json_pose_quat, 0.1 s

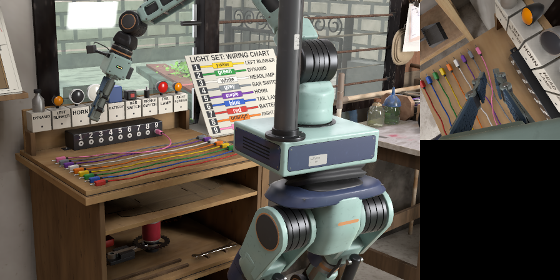R 530 382 144, 5 42 -91, 99 -11 1, 19. Camera -1146 883 530, 85 -45 -26, -46 -89 1
{"arm": {"position": [0.530, 0.382, 0.144], "rotation": [0.141, -0.728, -0.651, -0.163], "gripper": 0.019}}

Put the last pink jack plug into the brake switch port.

{"arm": {"position": [0.520, 0.429, 0.130], "rotation": [0.160, -0.655, -0.723, -0.151]}}
